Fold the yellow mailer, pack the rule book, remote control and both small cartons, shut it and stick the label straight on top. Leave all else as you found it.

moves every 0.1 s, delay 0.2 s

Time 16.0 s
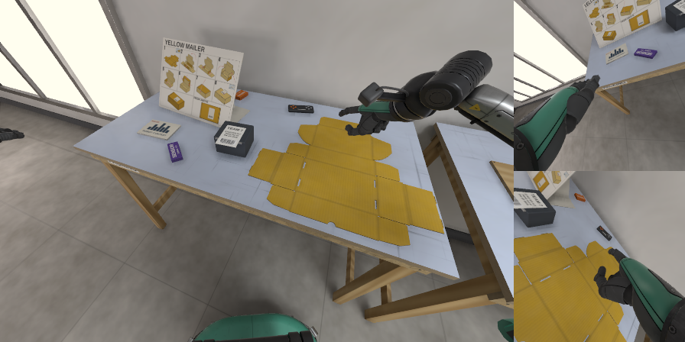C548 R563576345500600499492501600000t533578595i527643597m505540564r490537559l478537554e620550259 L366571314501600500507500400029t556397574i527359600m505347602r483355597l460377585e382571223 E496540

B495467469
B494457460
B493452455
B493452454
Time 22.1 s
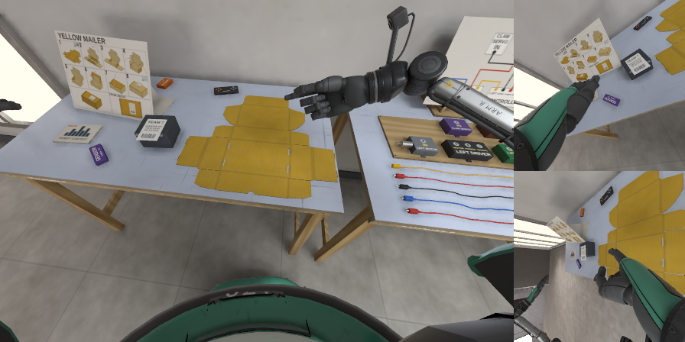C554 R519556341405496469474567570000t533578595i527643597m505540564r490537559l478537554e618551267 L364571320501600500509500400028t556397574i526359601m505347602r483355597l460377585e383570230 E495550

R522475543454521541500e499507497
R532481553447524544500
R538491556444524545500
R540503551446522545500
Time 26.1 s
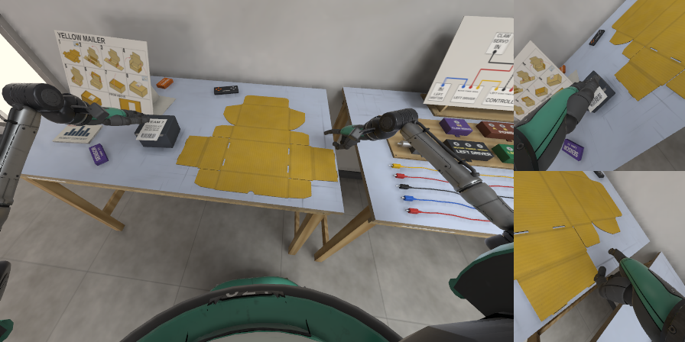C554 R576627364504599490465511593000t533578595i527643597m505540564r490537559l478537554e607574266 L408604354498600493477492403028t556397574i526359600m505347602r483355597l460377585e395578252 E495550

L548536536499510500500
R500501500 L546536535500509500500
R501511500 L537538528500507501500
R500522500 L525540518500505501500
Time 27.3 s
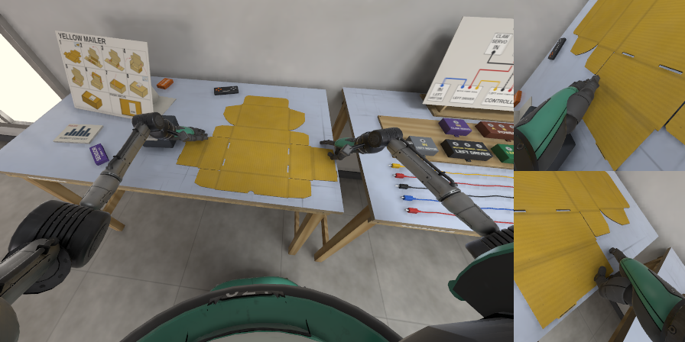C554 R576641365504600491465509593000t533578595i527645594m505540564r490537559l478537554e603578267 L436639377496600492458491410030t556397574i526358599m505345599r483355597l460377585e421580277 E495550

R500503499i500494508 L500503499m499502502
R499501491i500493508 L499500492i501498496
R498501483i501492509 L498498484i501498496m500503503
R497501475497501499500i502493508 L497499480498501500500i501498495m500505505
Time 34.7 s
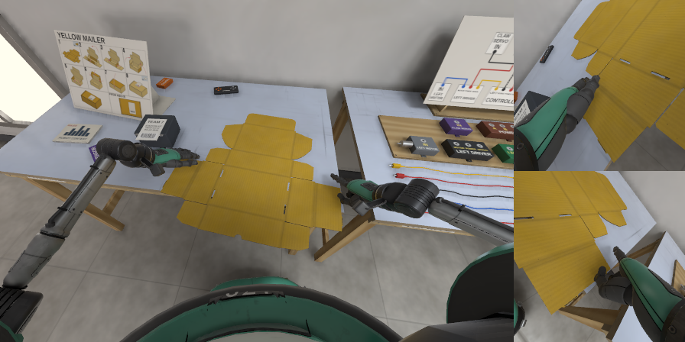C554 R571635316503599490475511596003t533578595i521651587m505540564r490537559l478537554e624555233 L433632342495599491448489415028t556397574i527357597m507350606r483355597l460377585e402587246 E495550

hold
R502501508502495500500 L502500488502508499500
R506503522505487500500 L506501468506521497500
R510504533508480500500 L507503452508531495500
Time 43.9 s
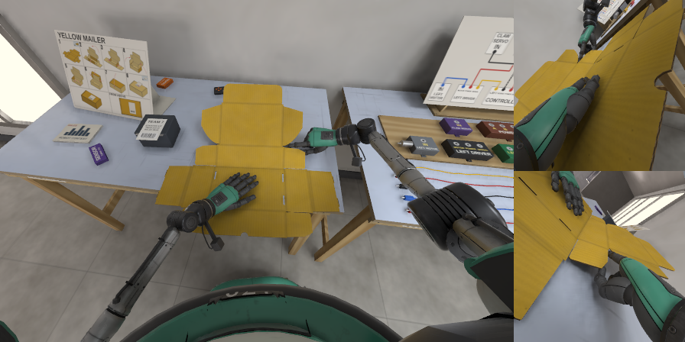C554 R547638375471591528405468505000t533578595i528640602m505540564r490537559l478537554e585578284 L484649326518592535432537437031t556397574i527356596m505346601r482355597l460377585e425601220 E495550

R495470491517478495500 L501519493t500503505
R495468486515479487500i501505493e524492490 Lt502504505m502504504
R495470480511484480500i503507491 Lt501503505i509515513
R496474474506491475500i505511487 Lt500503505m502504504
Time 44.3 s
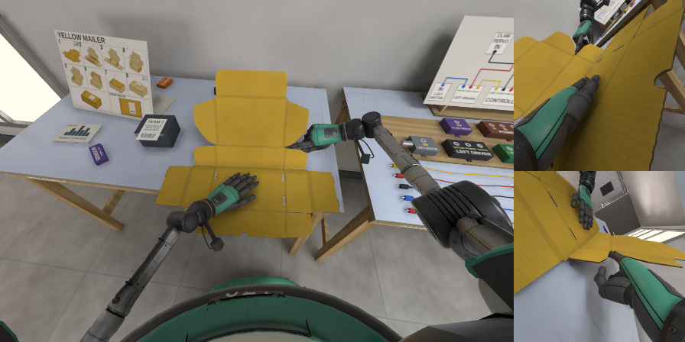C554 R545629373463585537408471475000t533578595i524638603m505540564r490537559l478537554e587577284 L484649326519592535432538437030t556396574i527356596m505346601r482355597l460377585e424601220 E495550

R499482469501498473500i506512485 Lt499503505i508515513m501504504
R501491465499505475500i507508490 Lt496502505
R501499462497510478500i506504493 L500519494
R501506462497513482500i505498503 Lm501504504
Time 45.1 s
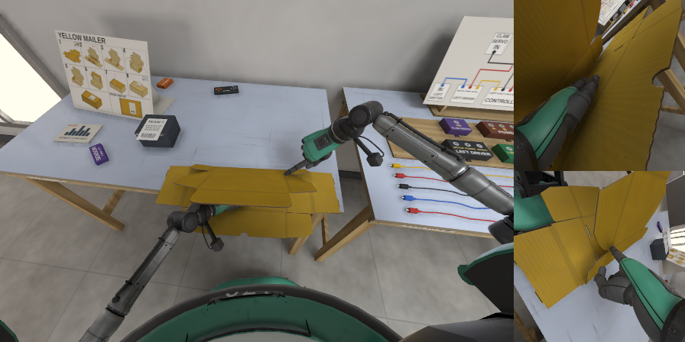C554 R546619348518590540408530475001t533578595i528648591m505540564r490537559l478537554e608568272 L484650326519592535432538438029t555396573i527356596m505347601r482355597l460377585e424601220 E495550

R501496536502488513500i505493508 Li509515513m501504505
R502500542501490519500i505491510 Lm501505506
R502507542499495522500i503491508 Lm502504505
R503514539497501523500i499497502 Li509516514
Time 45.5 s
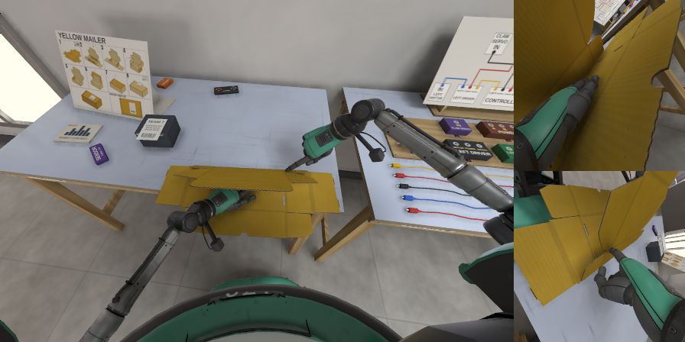C554 R546618354507591541408522468000t533578595i528644596m505540564r490537559l478537554e606569274 L485649326519592535431538438029t554396574i526356596m504347602r482355597l460377585e424601220 E495550

R505519533495507521500i495502498
R505522524493513515500i493506494
R505520516491515510500i494506493 Li510516513
R505518510492514507500i499504495 Lm502504504
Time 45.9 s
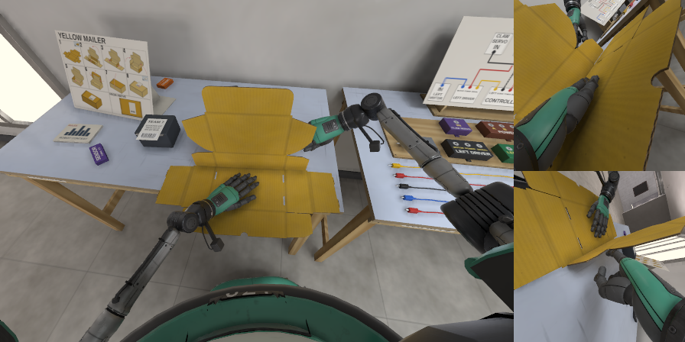C554 R546623369478590537406490468000t533578595i528639601m505540564r490537559l478537554e594573282 L484649326519592535431538438029t554396574i526356597m504347602r482355597l460377585e424600220 E495550

R509519504490514505500i503502499
R516524495484515502500i504499501
R517522492483514501500i502498503 Lt494502506i510516514
R510513495490508500500
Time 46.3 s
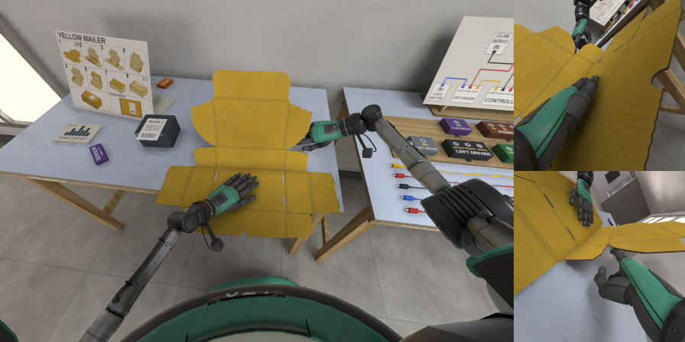C554 R548630373474592530403476489000t533578595i524646594m505540564r490537559l478537554e589575284 L485649326519592535431538438029t554396574i526357596m504347602r482355597l460377585e424600220 E495550

hold
hold
hold
hold
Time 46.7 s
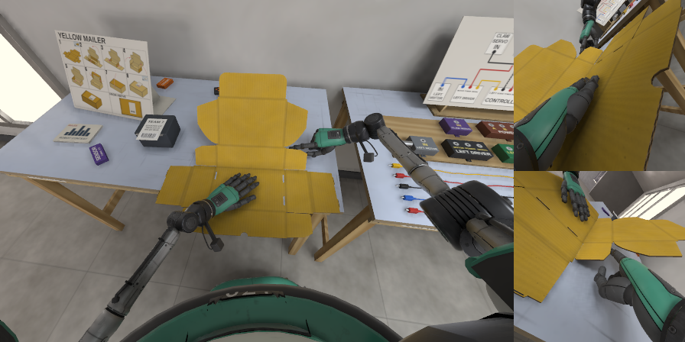C554 R553636370476595518403475505000t533578595i526644597m505540564r490537559l478537554e589576284 L484649326519592535431538438029t554396574i527356596m504347602r482355597l460377585e424600220 E495550

R501501502 Lt494502507
R500501503
hold
Lt496503506i510516514m502503503
hold
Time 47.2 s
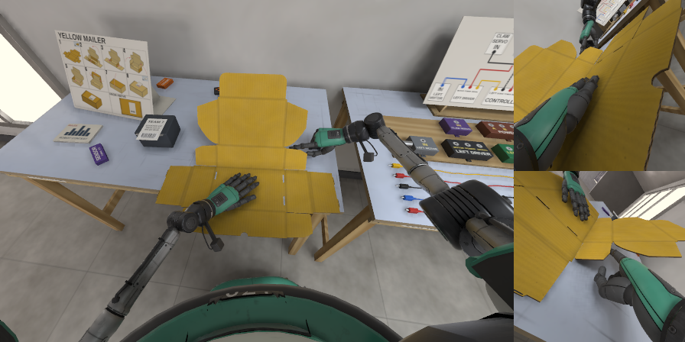C554 R553636371477595519403475505000t533578595i526644597m505540564r490537559l478537554e589576284 L485649326519592535431538438028t554395574i527357597m504347602r482355597l460377585e424600220 E495550

Lt497503506
R497501504501501502500 Lt496503506
R488500511504502505500 Lt495503506
R479498515506502507500
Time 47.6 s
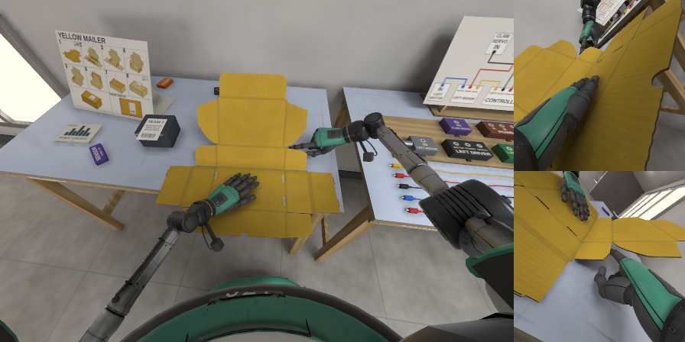C554 R552636371476595519403475505000t533578595i526644597m505540564r490537559l478537554e589576284 L484649326519592535431538438029t554396574i527356597m504347602r482355597l460377585e424600220 E495550

R473493513507499506500 Lt496503507
R474487507509493504500 Lt498503507
R480478501515482502500 Lt497503507m502503504
R487472494519475498500i501501497 Lt495503506
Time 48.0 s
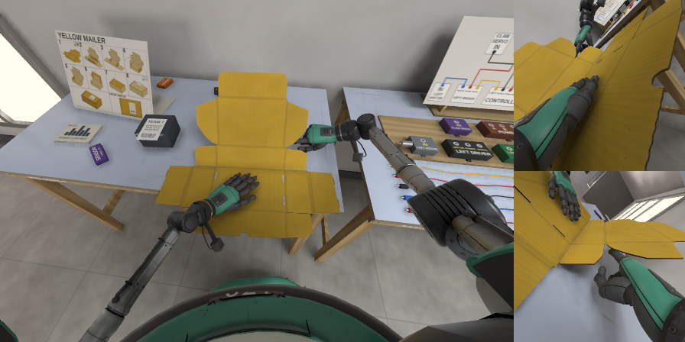C554 R543634375469591527406467503000t533578595i526644597m505540564r490537559l478537554e585577286 L485649326519592535431538438029t554396574i527356597m504347602r482355597l460377585e424600220 E495550

R491469487520473490500i502503495e517492496 Lt496503506m502503503
R495470480516479482500i502502496 Lm502503503
R498474472509489475500i501501498 Lt493502506
R500482464503499472500i500499502
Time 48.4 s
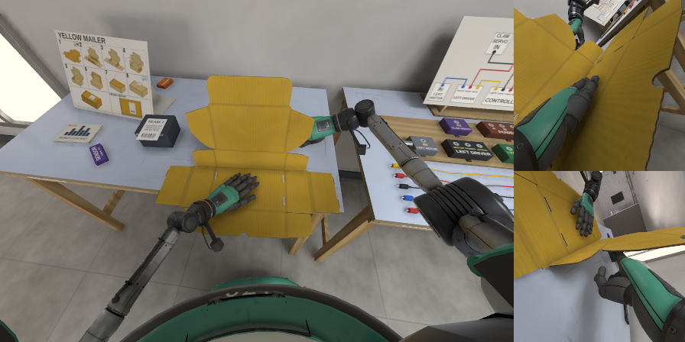C554 R537622372465585539409479463000t533578595i527645594m505540564r490537559l478537554e587576286 L485649326519592535432538438029t554396574i527357597m505347602r482355597l460377585e424601220 E495550

R500491459500506474500i500495507
R500500457498510477500i500495507 Lt494502506m502502503
R500508458497513481500i501495507 Li510516513
R500512464497513486500i502497503
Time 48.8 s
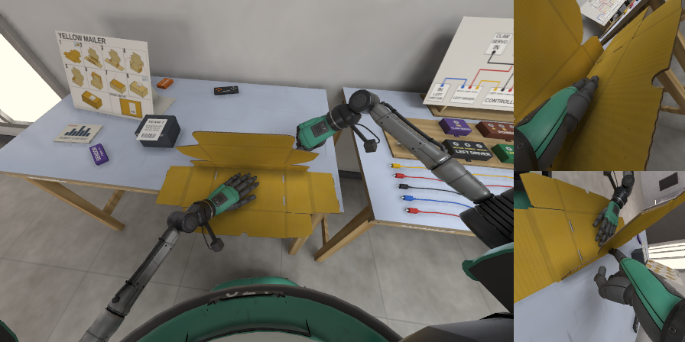C554 R539616357499590543408516464000t533578595i526642598m505540564r490537559l478537554e601571278 L485649326519592535432538438029t553396574i527357597m505347602r482355597l460377585e424601220 E495550

R501509479498508492500i504501499 Lm502502502
R501503498498500499500i507505494
R500496519500492506500i514508490
R499490536501487512500i515505492 Lm501502502
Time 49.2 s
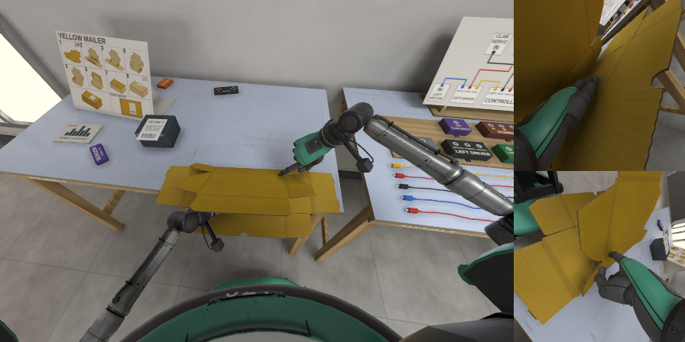C554 R540618344520590540408531477000t533578595i521640601m505540564r490537559l478537554e607569273 L485650326519592535432538438029t553396574i527357597m505347602r482355597l460377585e424601220 E495550

R499492545501488516500i513503493
R500499547500491520500i504503494
R502508546498494522500i493500500 Lm501503502
R503514543496498522500i485495507 Li510516514
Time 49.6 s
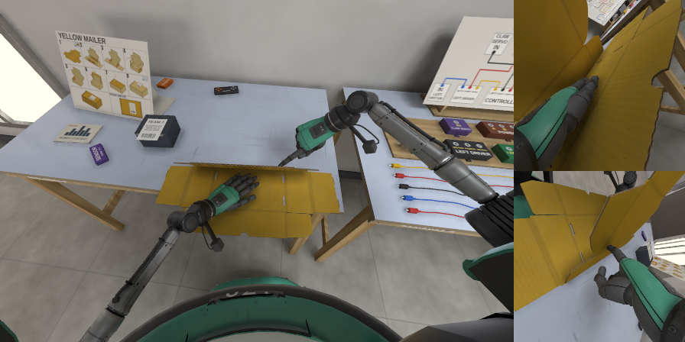C554 R539615358498591541408514464000t533578595i538646591m505540564r490537559l478537554e602570278 L485649326519592535431538438029t553396574i527357597m505347602r482355597l460377585e424601220 E495550

R504520533493505519500i485491511 Lt494502505
R506523523491511514500i493496506 Lm501502502
R508522514491514509500i500499502 Lm501501502
R509520508492514505500i504502498 Lt495502506
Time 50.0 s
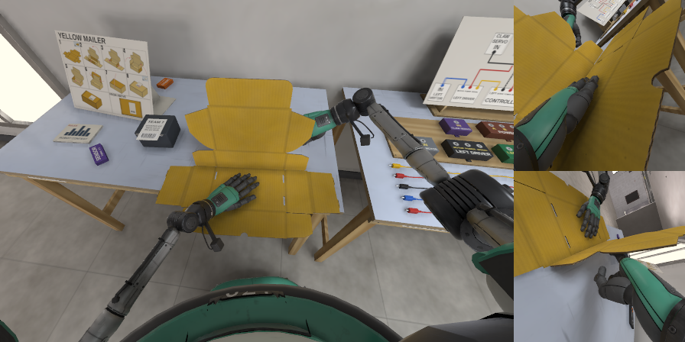C554 R539621373471589534408483465000t533578595i522641599m505540564r490537559l478537554e589572287 L485650326519592535431538438029t553396574i527356597m505347601r482355597l460377585e424600220 E495550

R513520504492514503500i505502498 Lt496502506i510517514m501502503
R518521500490513502500i503502498 Lm501503503
R527523496487512500500 Lt495501505
R530522494486510499500 Lt496502505
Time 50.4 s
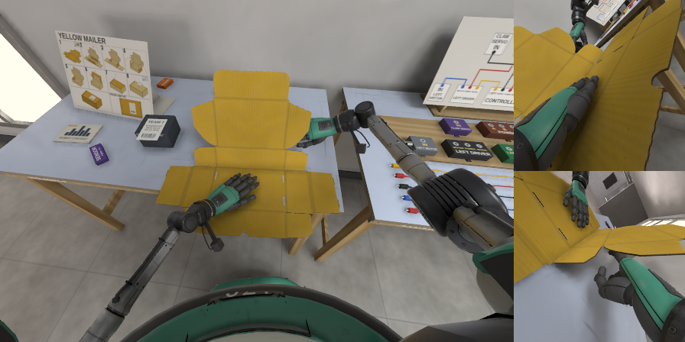C554 R543629376470591529405473487000t533578595i526643597m505540564r490537559l478537554e584574289 L485650326519592535431538438029t553395574i527356597m505347602r482355597l460377585e424601220 E495550

R520513496491506499500 Lt497503505m500503504
Lm500502503
Lt496502505m500503504
Lt495501505
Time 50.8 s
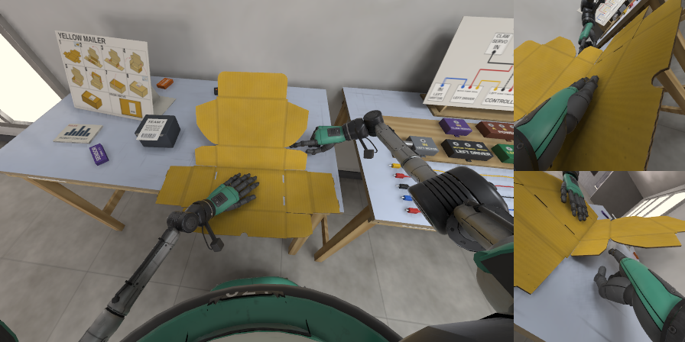C554 R553636373473595518404473502000t533578595i526643597m505540564r490537559l478537554e584573290 L484650326519592535431538438029t553395574i527356597m505347602r482355597l460377585e424600220 E495550

L499518495m500503503
L499514495
L500510495t497503505
R500501501 L500509495
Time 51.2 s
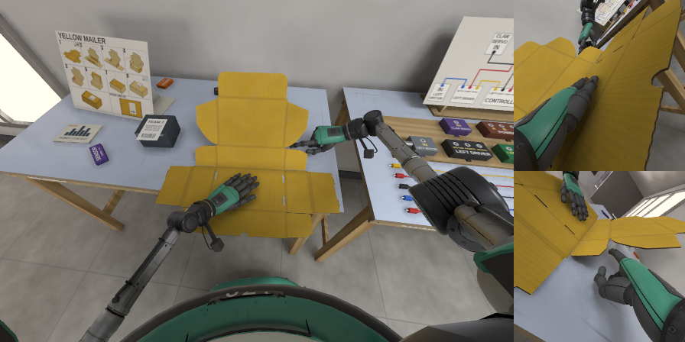C554 R553636373474595518404473502000t533578595i526643597m505540564r490537559l478537554e584573289 L484649326519592535431538438028t553395575i527357597m504347602r482355597l460377585e424600220 E495550

L500508495
L499508495t496500503i509515513m501501502
L500508496m501500501
L500509496t497499500i508514512
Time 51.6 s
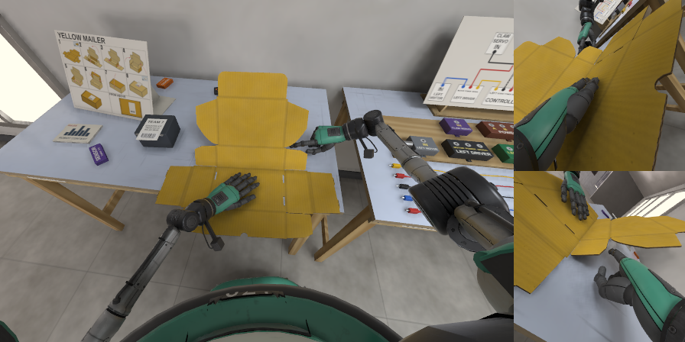C554 R553636373474595518404473502000t533578595i526643597m505540564r490537559l478537554e584573289 L484648326517593534430535438029t551397577i528358599m504348604r482355597l460377585e425601219 E495550

Lt500500499i507513511
Lm500502502
Lt506500497m499499498
R508501498499502499500 L500509496t506500497i506513511
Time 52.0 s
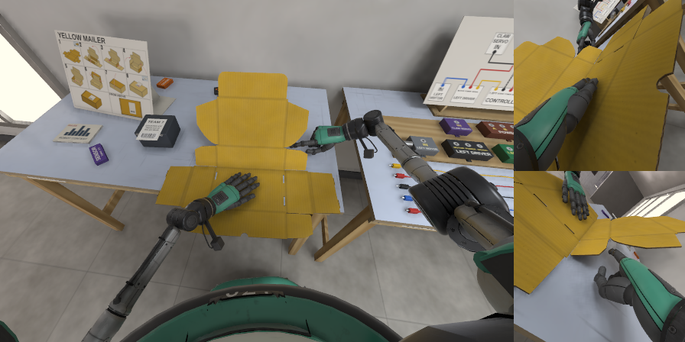C554 R553636373474595518404473502000t533578595i526643597m505540564r490537559l478537554e584573289 L484648326516593533430535438028t549396578i529358599m505348604r482355597l460377585e425601219 E495550

R532501491496505498500 L500507496i506512510m499500499
R555501484494509496500 L500506496m500499499
R561500479493511495500e536495476 L501506496i505511510
R551497476492513493500 L501506496i504511509
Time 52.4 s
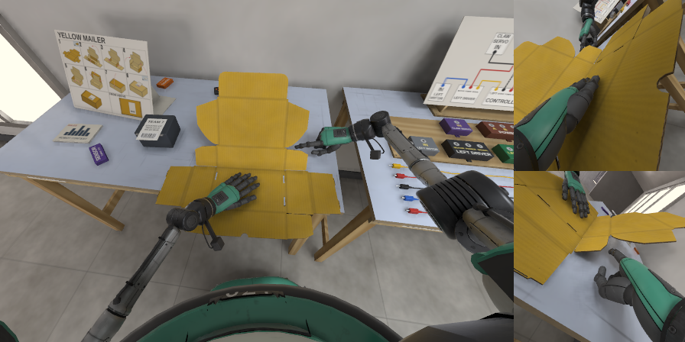C554 R561637371477596516403476508000t533578595i526643597m505540564r490537559l478537554e588573287 L484648325516593533430534438028t555396575i529358599m504347603r482355597l460377585e425601219 E495550

R528493474491516490500 L500506496i504510509
R506489472491519489500 L499505497
R496487469490521488500 Li503509508
R494484463489525486500 Li503508508
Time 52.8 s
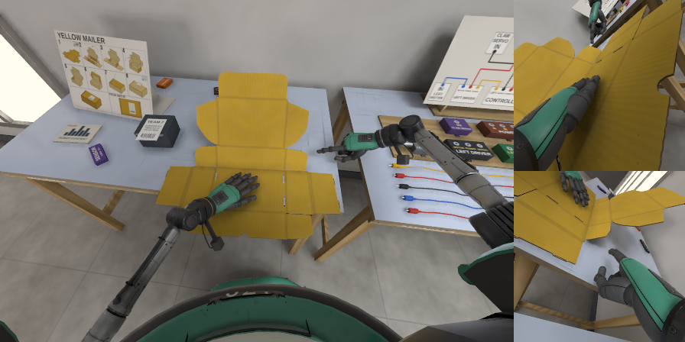C554 R578635360491599508405489530000t533578595i526643597m505540564r490537559l478537554e603571274 L484647325515593533429533438029t555396575i529359599m504346602r482355597l460377585e425601219 E495550

R493487462489526486500 Li503508507
R494498471491519490500 L500505497i502508507
R496511484494511494500 Li502507507
R498521494497505498500
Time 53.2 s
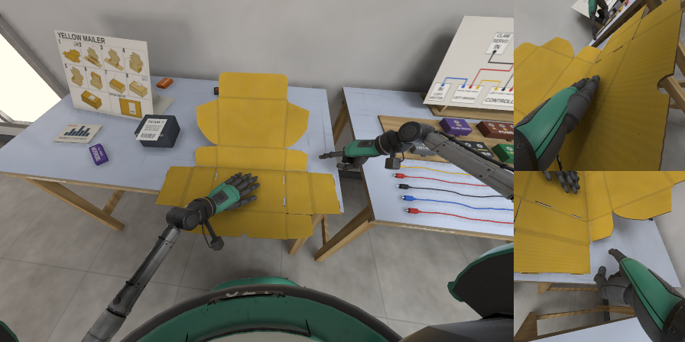C554 R577630345511599493421513560000t533578595i527644597m505540564r490537559l478537554e617561260 L484647325515593532429533438029t555396575i529358599m504346602r482355597l460377585e425601219 E495550

R499523498 L500504499i502506506
R500514500500500500500
Li501506506
R500500500 Li501505505
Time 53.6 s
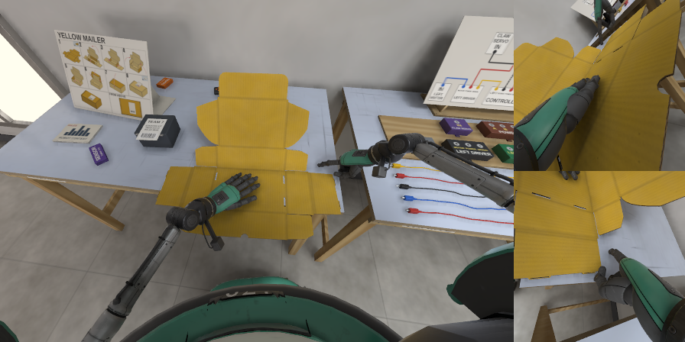C554 R577638342514598488426518564000t533578595i527643597m505540564r490537559l478537554e618562259 L484647325514594532428532438029t555396575i528358599m504346602r482355597l460377585e425601219 E495550

Li501505504
R500501498 Li501504504
R500501493
R500502487
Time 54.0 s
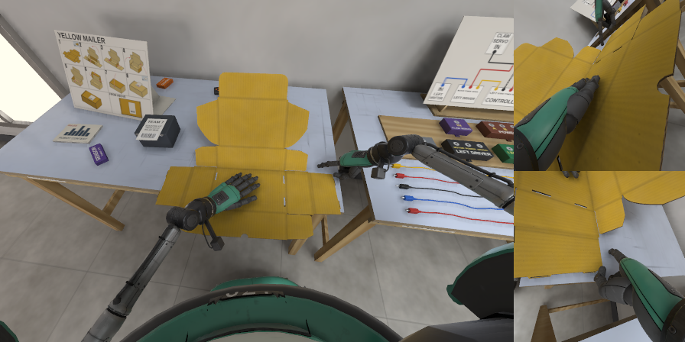C554 R577638342514598488426518564000t533578595i527643597m505540564r490537559l478537554e617562259 L484647325514594532428532438029t555396575i528358599m504346602r482355597l460377585e425601219 E495550

R499502484500500501500 Li501504504
R499502483
R499502484i501499501
R499502486 Li501503504
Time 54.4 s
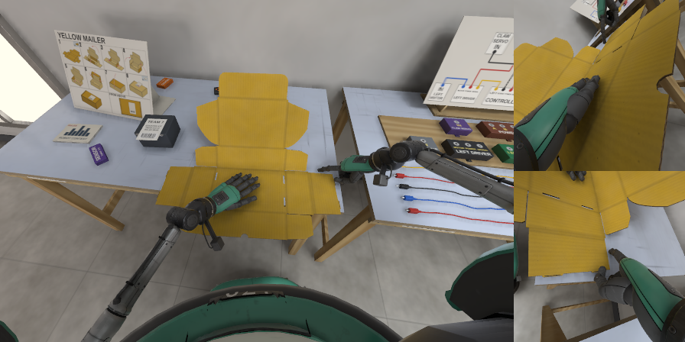C554 R577639336513598488426518564000t533578595i526644596m505540564r490537559l478537554e619560256 L484647325514594532428532438029t555396575i527358598m504346602r482355597l460377585e425601219 E495550

R499502491i503497503
Ri505496504 Li500503503
Ri507496505 Li500504504
Ri508496505
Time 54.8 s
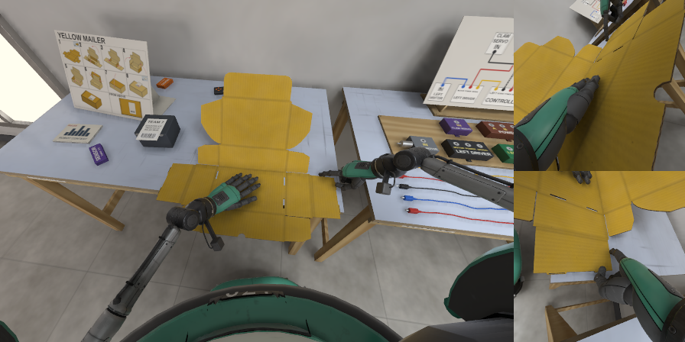C554 R576639332513599489426517565000t533578595i525644596m505540564r490537559l478537554e622556253 L484647325514594532428532438030t555396575i528357598m504346602r482355597l460377585e425601219 E495550

R500497500500500499500 Li500503503
R501484505500504499500
R501474510499507499500i502498501 L499503499i500503503
R501480509i496502497
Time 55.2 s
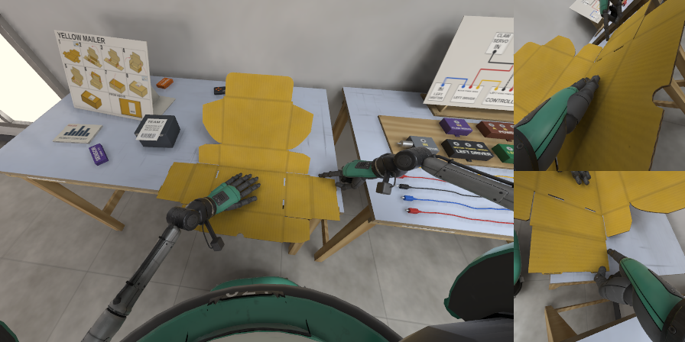C554 R576638332512599489427517566000t533578595i531641600m505540564r490537559l478537554e622555253 L484647325514594532428532439030t555396575i527357597m504346602r482355597l460377585e425601219 E495550

R500493504500502500500i495503496
R500500500i496503497 L499504500i500503503
hold
hold
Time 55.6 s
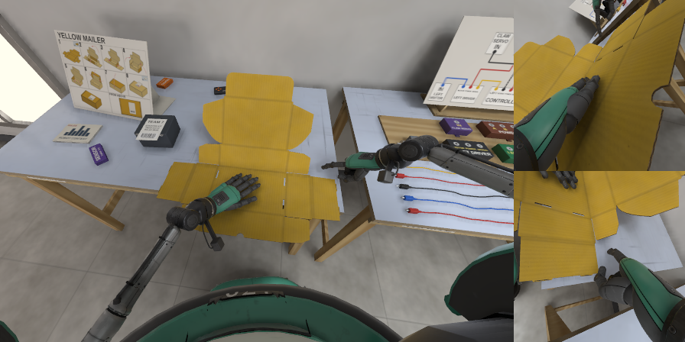C554 R576631335512598488431517570000t533578595i528642598m505540564r490537559l478537554e623553254 L484648325514594532428531438030t555396575i527357597m504346602r482355597l460377585e425601219 E495550

Li499504504
Li499504505
R500499500
R500499499
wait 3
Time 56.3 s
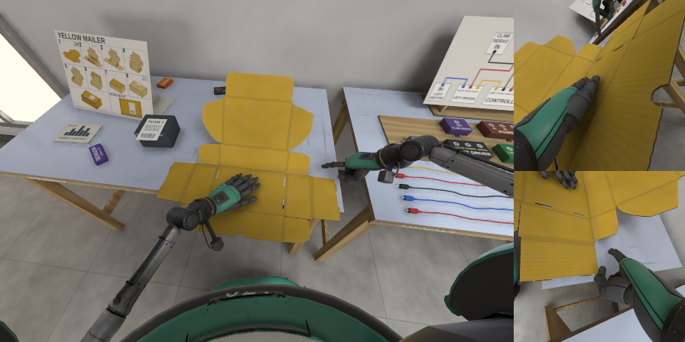C554 R576631334512598488431517570000t533578595i527643597m505540564r490537559l478537554e623552253 L484648325514594532428532439030t555396575i527356597m504346601r482355597l460377585e425601219 E495550

L499505499
L499509499
L499512499
L499513500t499500500
L499513500t499500501i500506507
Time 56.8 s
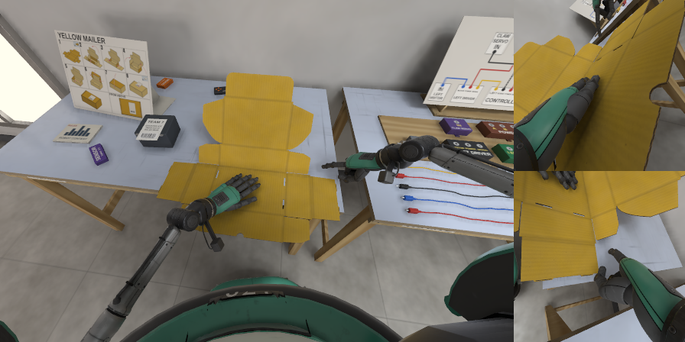C554 R577631334512598488431517570000t533578595i527643597m505540564r490537559l478537554e623552254 L484648325515593533428533439031t555396574i526355595m504345601r482355597l460377585e425601220 E495550

L499512500m500502502
Lt499501503i500507508
L499511499t500502503m500503504
Li501508509m500504504
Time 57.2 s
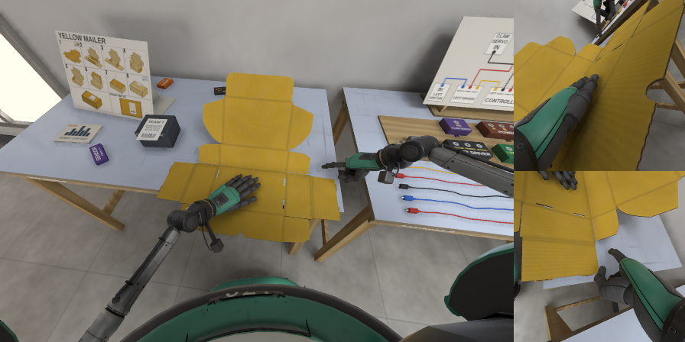C554 R577631334512598488431517570000t533578595i527643597m505540564r490537559l478537554e623552254 L484649325516593534429535439030t555395572i526354594m504345599r482355597l460377585e424600220 E495550

Lt501502504m501504505
L499512499t499502504i501509509
L499514499t499502504i501509510m501504505
Lt500502504i501510510
L498514499t499502505i501510511
